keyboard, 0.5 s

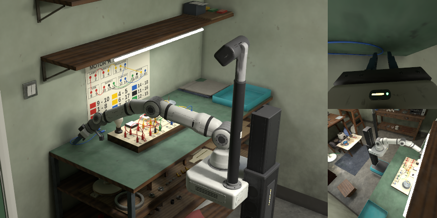R -501 1311 2516, -69 71 16, -22 0 -97, 29. Base. Camera 1337, 0 40 92, 100 -1 0

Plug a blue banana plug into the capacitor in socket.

> f10 s1
